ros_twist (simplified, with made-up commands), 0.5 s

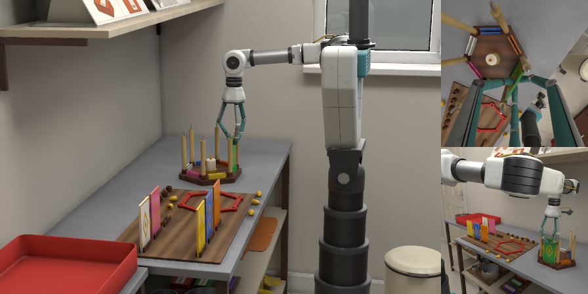R 467 -489 141, 1 3 -100, -100 -4 -1, 9, tips 0 -7 199, 11 7 199, -11 7 199. Base. Camera -195 1854 793, 28 -92 -27, -96 -29 -1

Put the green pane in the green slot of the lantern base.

twist: {linear: {x: 0.001, y: -0.001, z: 0.009}, angular: {x: 0.00, y: 0.00, z: 0.00}}
gripper: {position: 0.015}
thumb: {thumb_x: 0.000, thumb_y: -0.022, thumb_z: 0.005}
index: {index_x: 0.009, index_y: 0.015, index_z: 0.003}
middle: {middle_x: -0.009, middle_y: 0.013, middle_z: 0.003}
cmd_vel: {linear: {x: 0.000, y: 0.000}, angular: {z: 0.000}}
